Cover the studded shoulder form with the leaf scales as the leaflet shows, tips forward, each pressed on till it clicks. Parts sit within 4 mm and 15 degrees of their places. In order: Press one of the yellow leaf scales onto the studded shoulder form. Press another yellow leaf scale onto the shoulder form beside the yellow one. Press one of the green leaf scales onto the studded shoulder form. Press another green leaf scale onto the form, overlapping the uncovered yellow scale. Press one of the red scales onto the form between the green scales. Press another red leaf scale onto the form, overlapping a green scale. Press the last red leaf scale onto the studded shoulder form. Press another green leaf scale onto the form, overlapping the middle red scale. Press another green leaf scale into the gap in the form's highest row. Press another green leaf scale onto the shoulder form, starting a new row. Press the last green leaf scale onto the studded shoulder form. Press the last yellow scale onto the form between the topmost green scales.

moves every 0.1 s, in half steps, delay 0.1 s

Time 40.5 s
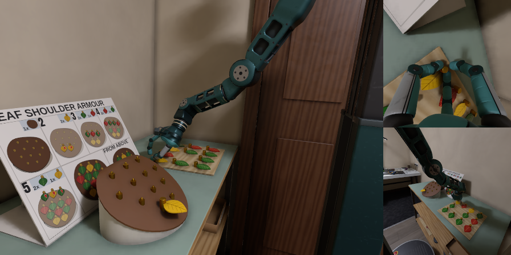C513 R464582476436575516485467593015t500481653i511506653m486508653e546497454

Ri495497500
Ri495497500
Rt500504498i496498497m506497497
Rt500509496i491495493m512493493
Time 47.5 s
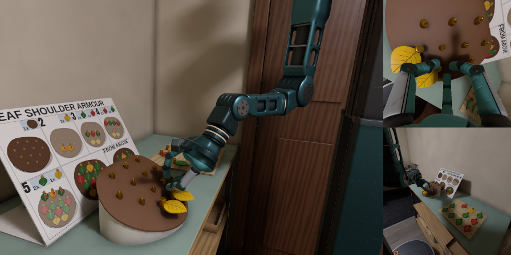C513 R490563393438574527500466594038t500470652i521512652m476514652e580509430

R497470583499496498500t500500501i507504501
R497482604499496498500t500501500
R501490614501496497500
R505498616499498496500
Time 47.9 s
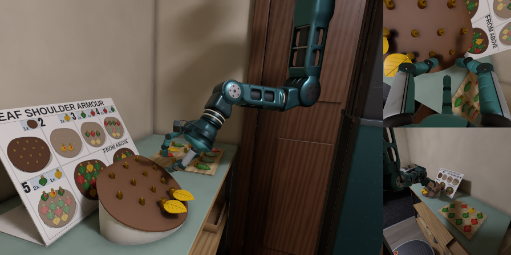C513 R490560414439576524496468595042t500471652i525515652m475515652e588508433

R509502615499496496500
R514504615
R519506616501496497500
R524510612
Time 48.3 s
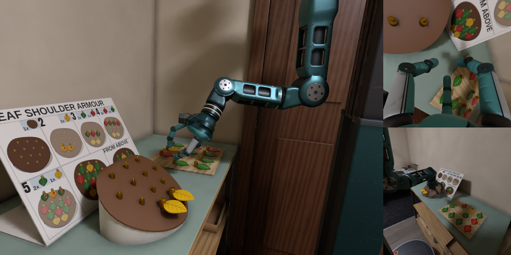C513 R493561434440577521493469595042t500471652i525515652m475515652e591508430

R529512612499498496500
R533516611501496494500
R538516610501496494500
R543522607
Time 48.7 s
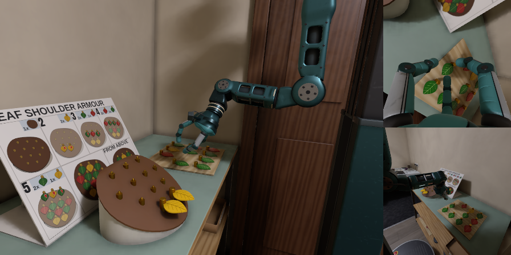C513 R500564457442579518489470595042t500471652i525515652m475515652e588508429

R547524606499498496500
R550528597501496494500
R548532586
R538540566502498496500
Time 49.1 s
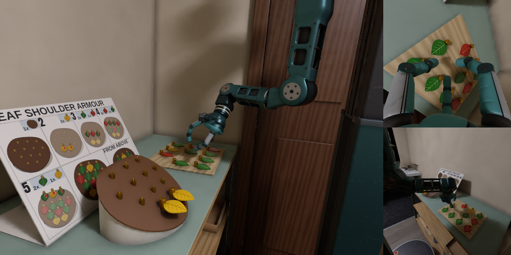C513 R509569476442580517487471595042t500471652i525515652m475515652e582509433

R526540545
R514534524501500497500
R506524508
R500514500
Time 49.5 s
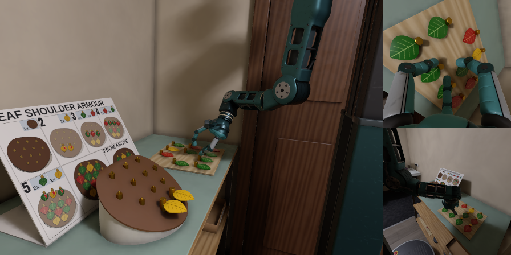C513 R513576482443581516486471595042t500471652i525515652m475515652e579508437

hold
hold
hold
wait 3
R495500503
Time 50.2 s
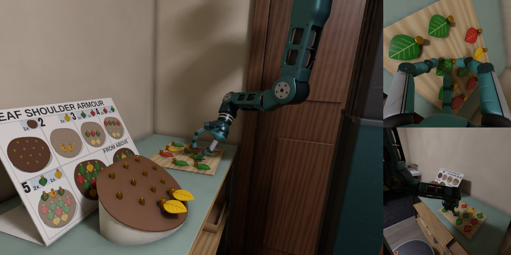C513 R513577482444581517486471595042t500471652i525515652m475515652e579508437

R489500508
R477500516
R467500523
R465498527
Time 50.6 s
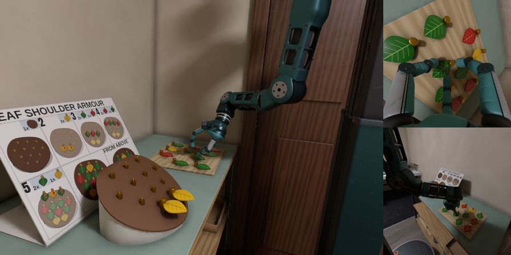C513 R508577486444581517486471595042t500471652i525515652m475515652e576508441

R469498522
R479500515
R487500509
hold
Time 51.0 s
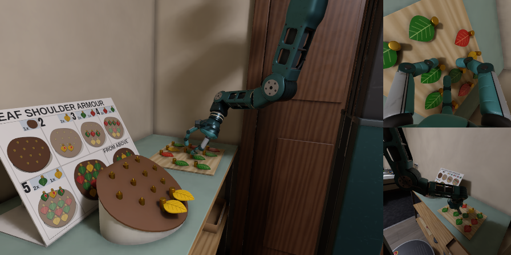C513 R504577489444581516486471595042t500471652i525515652m475515652e572507445

R498500501
hold
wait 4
R500506500t500505500i496498500m504498500
R500514500
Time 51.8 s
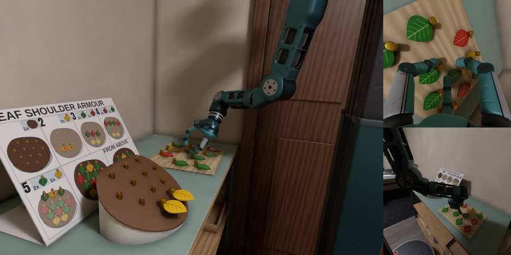C513 R504577489444581517486471595042t500471652i525515652m475515652e572507446

R500520500t500505500i496497500m504497500
R500522500t500505500i496497500m504497500
R500520500t500505500i496497500m504497500
R500514500t500505500i496497500m504497500
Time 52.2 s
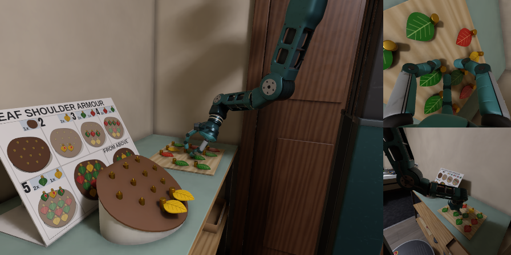C513 R504581489443581516486471595029t500478652i520512653m480512653e571507447

Rt500505500i495497500m505497500
Rt500505500i495497500m505497500
Rt500505500i495497500m505497500
Rt500500499i495497500m501500500
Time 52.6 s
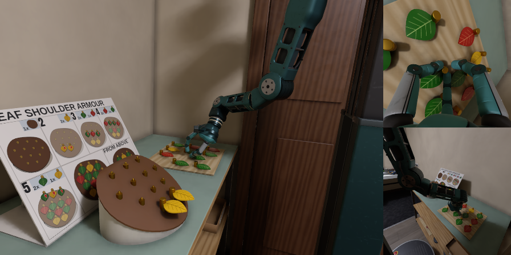C513 R504582489443581517486471595016t500484653i514508653m485509653e571506447

Rt500499500i495497500
Ri495497500
Ri495497500
Ri495497500
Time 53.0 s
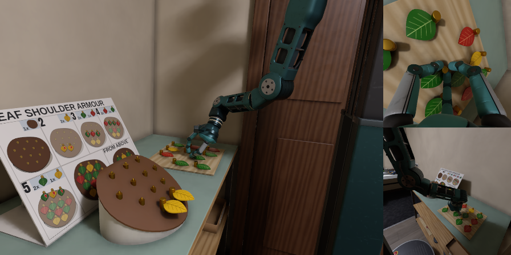C513 R504582489444581517486471595013t500483653i508505653m485509653e571506447

Rt500504499i496498498m505497498
Rt500509496i490494493m512493494
Rt500513494i486492490m516491491
Ri487493491
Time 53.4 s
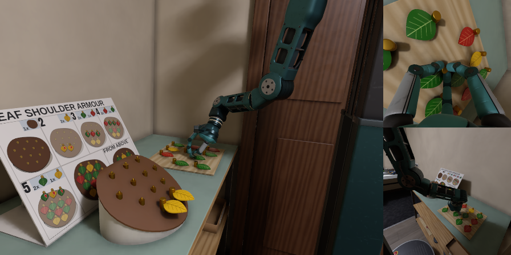C513 R504582489444581517486471595008t500485652i505503652m487508652e571506447

hold
hold
R500490500i489494493
R499478496
R497462485
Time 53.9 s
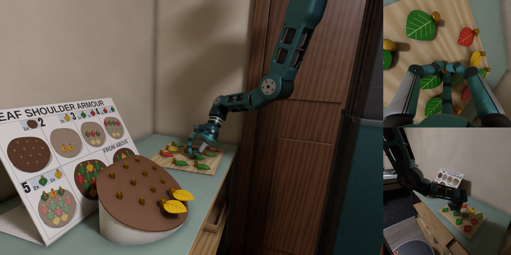C513 R504579488444581517486471595008t500485652i505503651m487508652e572507446

R491450470
R484446443
R479450417501502502500t500512494i488493492m515491491
R476458399t500513493i486492491m517489490
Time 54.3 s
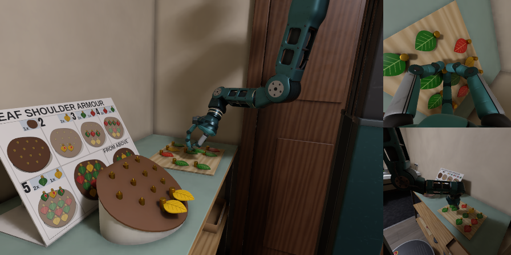C513 R501570478444581517486470595008t500485652i505503651m487508652e577508438

R473464395t500515492i485491489m519488488
R474470392499500503500i484491488m520488487
R474474392501500504500t500515492m520488487
R474478392i485491489m520488487
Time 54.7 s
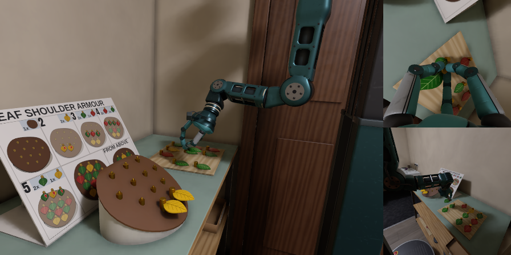C513 R496563456443580518488469594007t500485652i505503651m487508652e584509431

R474478392499500503500
R472480390499500503500
R472480390
R472482390499500503500m520487487
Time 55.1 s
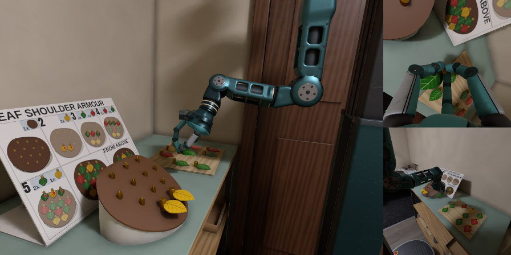C513 R490559433442579519488469594007t500485652i505503651m487508652e587509431

R471484391498500504500m520487487
R471486388498500504500t500516492m519487487
R473486387499500503500i485492490m519487487
R473488387m519487487
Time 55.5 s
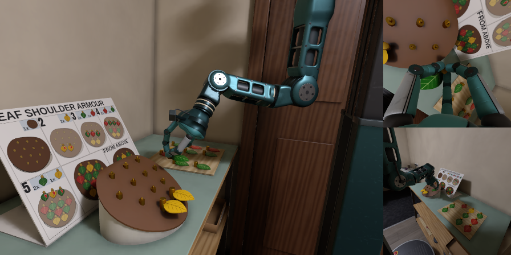C513 R484555408440578520490468594007t500485652i505503651m487508652e581509431

R472490390499500503500t500513493i488493492m517488489
R471492388t500515492i486492491m518487488
R472496390t500516492i485492490m519487487
R475500398501500502500m519487487
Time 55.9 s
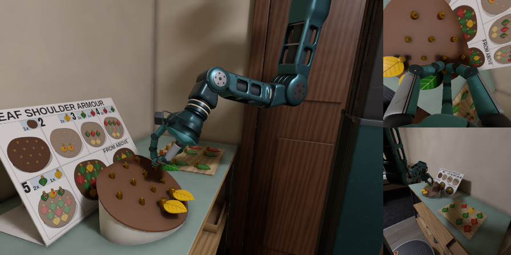C513 R478554388439577520491468594007t500485652i505503651m487508652e570507424

R478506408m519486487
R484516428m519486487
R487524450m519486487
R495526475498500501500m519486487
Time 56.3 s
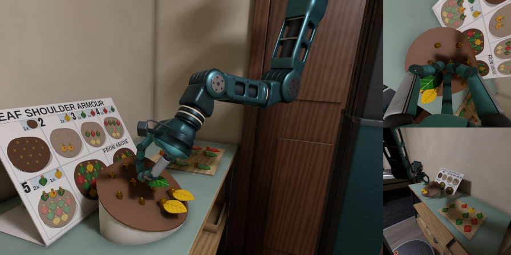C513 R475557372439576521491467594007t500485652i505503651m487508652e562504416

R499520491t499511494i491495494m513489491
R500512500m513489491
Rm513489491
Rm513489491
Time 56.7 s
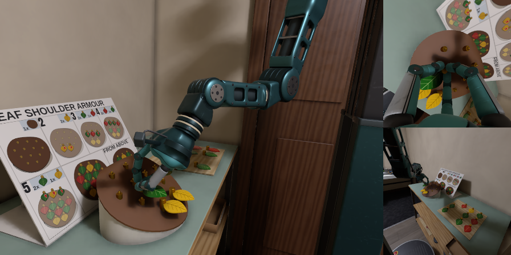C513 R474560371439576521492468594008t500485652i505503651m487508652e561504415

Rm513489491
Rm513489492
R501500502i491495495m513489492
Rm513489492
Rm513489491
R500502500m514489491
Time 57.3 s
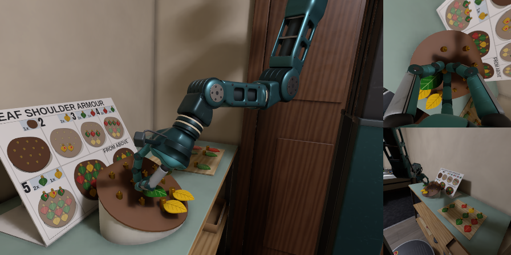C513 R474560371439576521491468594008t500485652i505503652m487508652e561504415

R500510500499502498500t499512494m514489491
R497518499499504496500t499512494m513489491
R498520501499504496500t499512494m513489491
R500518500t499512494m514489491
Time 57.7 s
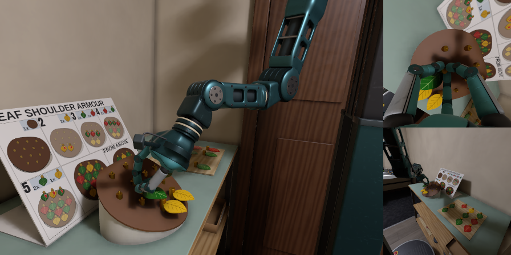C513 R474563371441578522493468594008t500485652i505503652m487508652e560504414

R500516500t499512494m513488491
R500514500t499512494m513488491
R500518500t499512494m513488491
R503526501t499512494m513488491
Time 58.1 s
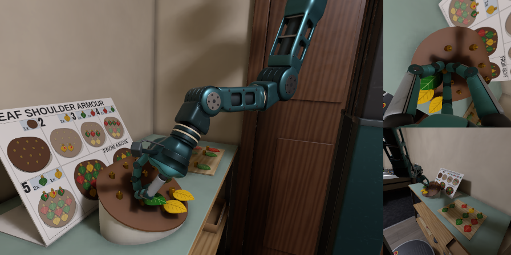C513 R474566371440577521493468595008t500485652i505503652m487508652e559503414

R504532502t499512494i490495494m514488491
R505540504t499513494i487493492m516487490
R505540504t500514493i483490487m519489489
R505536504t500514493i482489487
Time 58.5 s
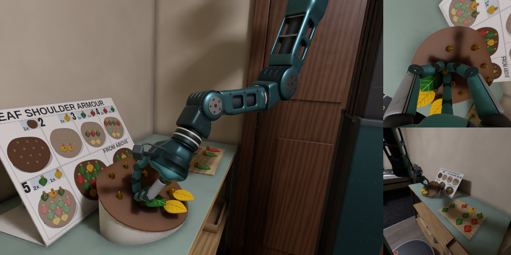C513 R474567371439576521494469595008t500486651i506504651m487508651e559503414

R504524502
R504510502m520489489
R501502502
R501494502
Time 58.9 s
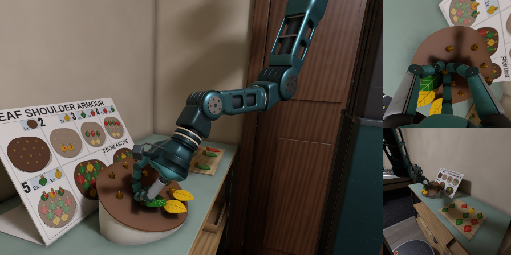C513 R474566371440577521493468595007t500485651i505503651m487508652e559504414

hold
Rt500513494i487492491m517490490
R503496501t500515493i486492490m519489488
Rt500514493i488493491m517490489
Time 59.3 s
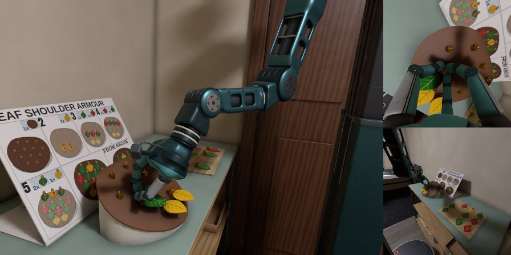C513 R474566371441578522493468595007t500485652i504502650m487508652e559504414

Rt500511494i490494493m514492492
R500498500t500504498i497498498m505497498
Rt500499500i501500500m499500500
Rt500499500i501501500
R500496500t500498500i502501500m499501500
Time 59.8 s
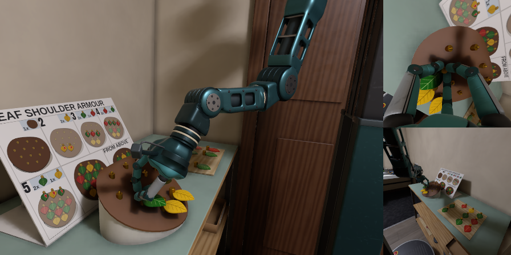C513 R474565371441578522493468595011t500482653i506503651m485509653e559503414

R500490500t500498500i502501500m498501500
R502480503t500495499i507504500m495503499
R506468513t500490500i516509501m491505499
R508462526t500489500i517510502m491505500
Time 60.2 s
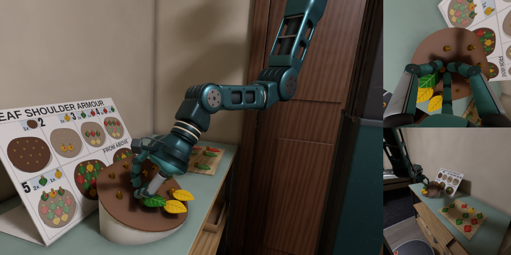C513 R474562372441578521493468595023t500477652i512507651m480511652e560504415

R517464549500498500500t500494501
R524474573t500498500i507504501
R530484592499498498500
R532492599499498498500
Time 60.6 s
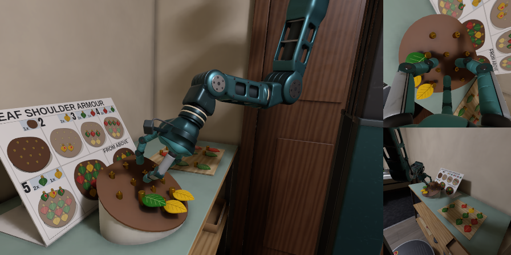C513 R480556388441578520491469595042t500471652i525515653m475515652e569507423

R536498604502496499500
R536502604502496499500
R535504603
R533506604500498500500
